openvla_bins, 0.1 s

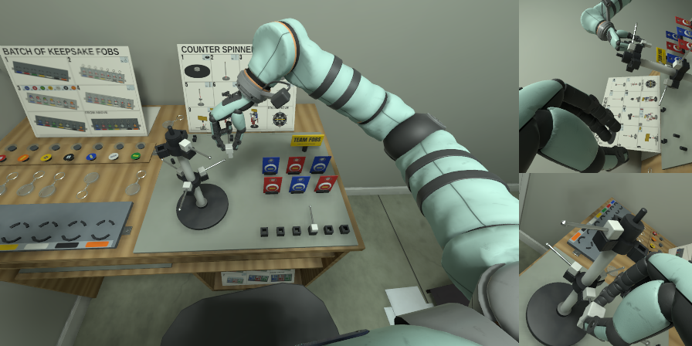R -65 -59 434, -1 77 64, -100 -1 -1, 3, tips 13 28 104, 15 51 106, 6 37 53. L -415 23 277, 9 2 100, -79 61 5, 14, tips 12 -26 105, 20 -53 106, 6 -53 105. Base. Head -10 48. Camera 551, 2 -61 -79

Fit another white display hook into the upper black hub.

115 117 116 128 129 130 0 128 128 128 128 128 128 128 128 128 128 128 128 128 128 128 46 128 128 128 128 128 128 128 128 128 128 128 128 128 128
